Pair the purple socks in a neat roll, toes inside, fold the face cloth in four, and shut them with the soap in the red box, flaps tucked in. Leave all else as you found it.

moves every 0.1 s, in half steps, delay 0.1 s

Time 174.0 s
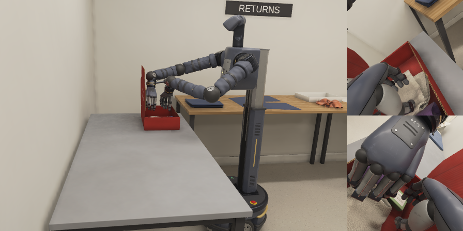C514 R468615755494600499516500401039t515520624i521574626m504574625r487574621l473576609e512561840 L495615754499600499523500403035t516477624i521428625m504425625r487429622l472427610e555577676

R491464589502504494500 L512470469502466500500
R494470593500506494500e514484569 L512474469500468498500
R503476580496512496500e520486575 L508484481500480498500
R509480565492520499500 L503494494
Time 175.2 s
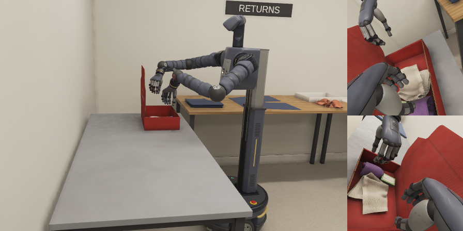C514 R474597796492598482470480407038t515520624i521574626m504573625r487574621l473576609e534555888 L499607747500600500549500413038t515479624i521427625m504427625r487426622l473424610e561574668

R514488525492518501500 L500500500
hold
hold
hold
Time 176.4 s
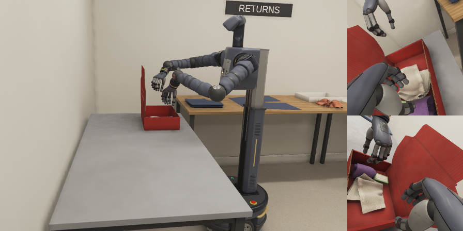C514 R477595801488597477458474413038t515520624i521574626m504573625r487574621l473576609e542553895 L499607747500600500548500413038t515479624i521427625m504427625r487426622l473424610e561574668

R500512480505530494500 L482468421515480513500
R502512472506534496500i500506500 L480464405519478512500
R502512472506536496500e481502484 L480464407519478512500
R500514476506536496500 L479464409519478514500
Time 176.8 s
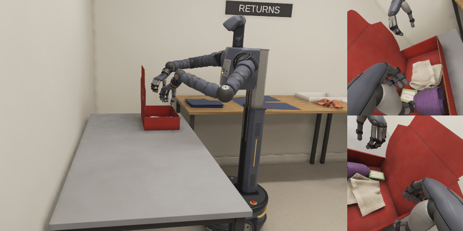C514 R477597797488598483440479423053t515513624i521581625m504581625r487581621l473583609e539553893 L494601731491599511559514421038t515479624i521427625m504427625r487426622l473424610e570573659

R498514480508536495500 L479466419517478513500
R498514478507536493500 L488480451509486507500
R498512476505536494500 L497494482
R498514476506536496500 L500500498500500500500
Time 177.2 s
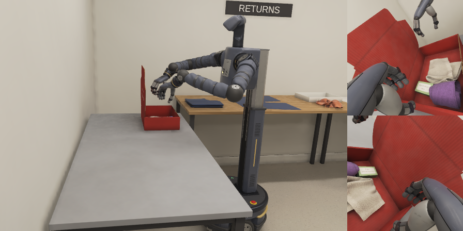C514 R477600793489599491420486441054t515512624i521581626m504581625r487581621l473584609e534556887 L491595717482597518567526431038t515479624i521427625m504427625r487426622l473424610e581571652

R498514478506534496500
R500516480506534496500
R500518480507536493500
R500524476507536493500
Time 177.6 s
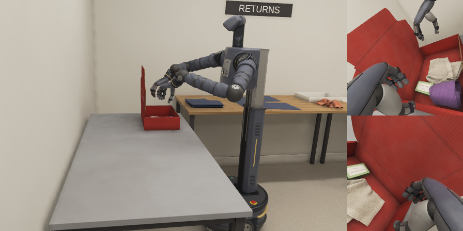C514 R477603789491600497408490461054t515512624i521581626m504581625r487581621l473584609e527561878 L491595717482597518567526431038t515479624i521427625m504427625r487426622l473424610e581571652

R498532474508534495500
R498542474506534496500
R500546476506534496500e481524437
R500548478507534493500e485524439
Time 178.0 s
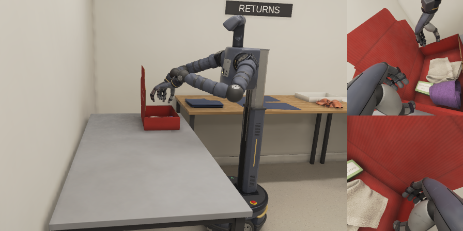C514 R477612783496600504400497491054t515512624i521581626m504581625r487581621l473584609e522567864 L491595717482597518567526431038t515479624i521427625m504427625r487426622l473424610e581571652

R499552482506532496500e491526441
R501574488504520498500e503534460
R501584492502508498500e510536477
R502556498
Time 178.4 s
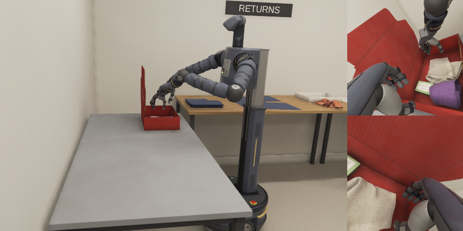C514 R477626779501600509400500510054t515512624i521581626m504581625r487581621l473584609e520573853 L491595717482597518567526431038t515479624i521427625m504427625r487426622l473424610e581571652

R500518500
hold
hold
R500498500
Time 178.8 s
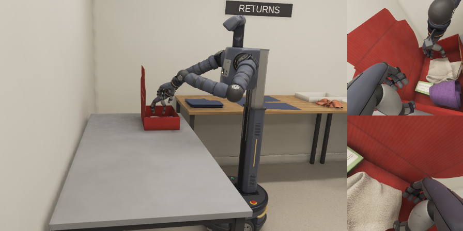C514 R477631779501600509401500510054t515512624i521581626m504581625r487581621l473584609e521576851 L491595717482597518567526431038t515479624i521427625m504427625r487426622l473424610e581571652

hold
R498498502
L498502500
hold
hold
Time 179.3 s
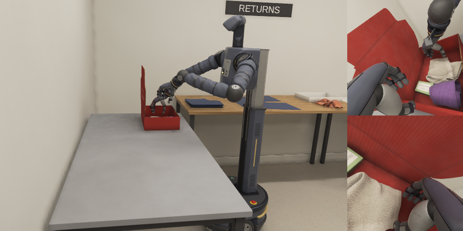C514 R477631779501600509401500510054t515512624i521581626m504581625r487581621l473584609e521576852 L490595717482597518567526431038t515479624i521427625m504427625r487426622l473424610e581571652

R498500500
hold
R500512500t500506500i500495500m500495500r500495500l500496500
R500536504
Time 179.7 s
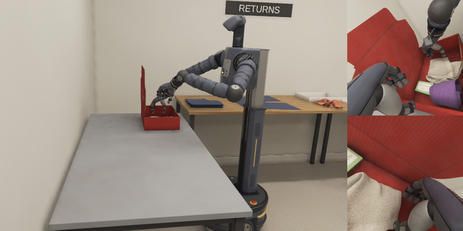C514 R476631779501600509401500510054t515512624i521581626m504581625r487581621l473584609e521576852 L490595717482597518567526431038t515479624i521427625m504427625r487426622l473424610e581571652

R500550504i500495500m500495500r500495500l500496500
R500546504t500504500i500494500m500495500r500495500l500496500
R500530500t500504500i500494500m500495500r500495500l500496500
Ri500494500m500495500r500495500l500496500
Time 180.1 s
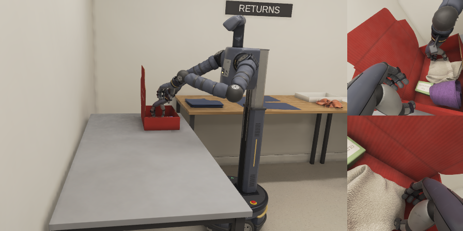C514 R476639780501600509401500510042t515518624i521575626m504575625r487575621l473578609e523580851 L490595717482597518567526431038t515479624i521427625m504427625r487426622l473424610e581571652

R504506500500500500500t500504500i500494500m500495500r500495500l500496500
R502508500t500504500i500493500m500495500r500495500l500496500 L500500500
Rt500505500i500493499m500495500r500495500l500496500
Rt500505500i500495499m500495500r500495500l500495500
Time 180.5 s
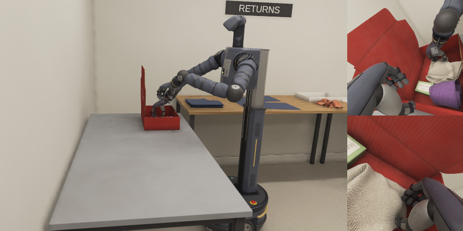C514 R476640780500600508401499510033t515521624i521571626m504569625r487569621l473573609e523580851 L491595717482597518567526431038t515479624i521427625m504427625r487426622l473424610e581571652

Rt501505500i501498499m500495500r500495500l500495500
Rt501506500m500495500r500495500l500495500
Rt501506500m500495500r500495500l500495500
Rt501506500i500501500m500495500r500495500l500495500
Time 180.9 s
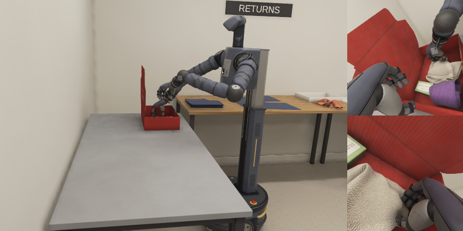C514 R476640780500600508401499510025t514525625i521568625m504562625r487563621l473567609e523580851 L491595717482597518567526431038t515479624i521427625m504427625r487426622l473424610e581571652

Rt500507499m500495500r500495500l500495500
Rt500507499m500495500r500495500l500495500
Rt501507499m500495500r500495500l500495500
Ri500501500m500494500r500495500l500495500
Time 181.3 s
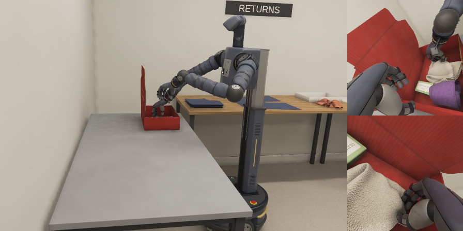C514 R476640780500600508401500510017t514531625i521569625m504557626r487556622l473561609e523580851 L491595717482597518567526431038t515479624i521427625m504427625r487426622l473424610e581571652

Rt501505500m500494500r500495500l500495500
Rt501505500m500493499r500495500l500494500
Rt500506500m500494499r500495500l500494500
Rt501507500l500494500
